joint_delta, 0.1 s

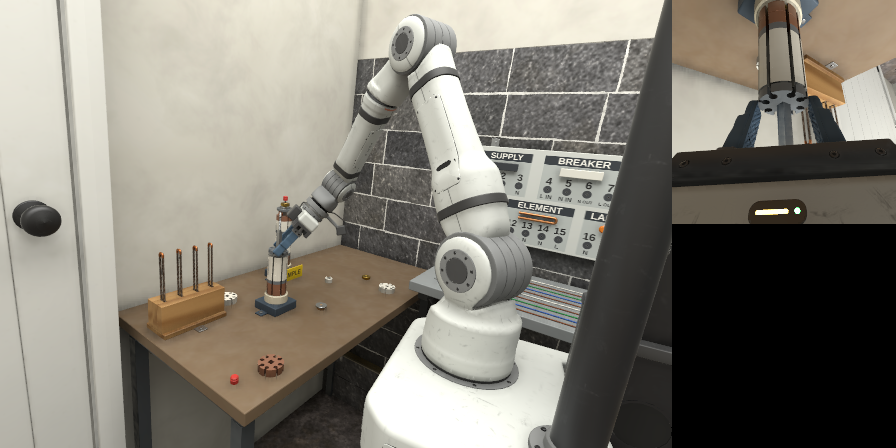R joints 32 24 121 69 39 -125, 550 -150 172, 53 37 -77, -57 82 0, 51. Torso joints 449. Base. Camera 42 585 450, 42 -88 -23, -89 -45 9

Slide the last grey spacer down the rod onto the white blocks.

R502502502509506491517 B500500500
